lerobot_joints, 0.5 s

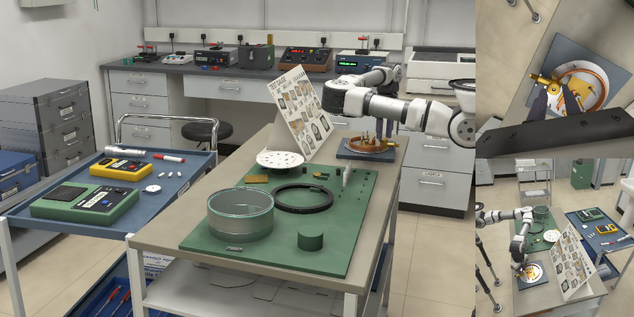R joints 4 95 87 109 84 92 114, 486 -406 70, 0 0 -100, 74 68 0, 29. Torso joints 616. Base. Camera 342 1399 632, 34 -87 -35, -93 -36 -2
{"j1.pos": 4.2, "j2.pos": 95.1, "j3.pos": 86.6, "j4.pos": 108.7, "j5.pos": 84.2, "j6.pos": 91.7, "j7.pos": 114.3, "grip.pos": 27, "t1.pos": 615.6, "forward.pos": 0.0, "left.pos": 0.0, "turn_left.pos": 0.0}

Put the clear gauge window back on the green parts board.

{"j1.pos": 4.3, "j2.pos": 98.5, "j3.pos": 82.1, "j4.pos": 107.2, "j5.pos": 79.5, "j6.pos": 95.1, "j7.pos": 114.9, "grip.pos": 10, "t1.pos": 615.5, "forward.pos": 0.0, "left.pos": 0.0, "turn_left.pos": 0.0}
